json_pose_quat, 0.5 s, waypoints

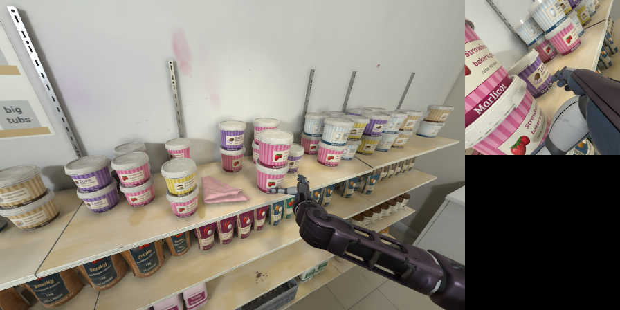R 604 -109 1378, 76 63 -18, 64 -77 0, 81, tips 12 -31 90, 18 109 91, 3 109 92, -11 110 89, -26 104 71. Base. Head 7 25. Camera 142 8 1688, 90 12 -42, 13 -99 0
{"arm": {"position": [0.604, -0.109, 1.378], "rotation": [0.216, -0.722, -0.260, -0.604], "gripper": 0.081, "thumb": [0.012, -0.031, 0.090], "index": [0.018, 0.109, 0.091], "middle": [0.003, 0.109, 0.092], "ring": [-0.011, 0.110, 0.089], "little": [-0.026, 0.104, 0.071]}, "base": [0.000, 0.000, 0.000], "head": [0.127, 0.436]}

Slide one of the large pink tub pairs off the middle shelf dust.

{"arm": {"position": [0.650, -0.074, 1.376], "rotation": [0.214, -0.722, -0.259, -0.604], "thumb": [0.012, -0.026, 0.094], "index": [0.017, 0.102, 0.097], "middle": [0.003, 0.102, 0.098], "ring": [-0.011, 0.102, 0.095], "little": [-0.024, 0.098, 0.078]}}
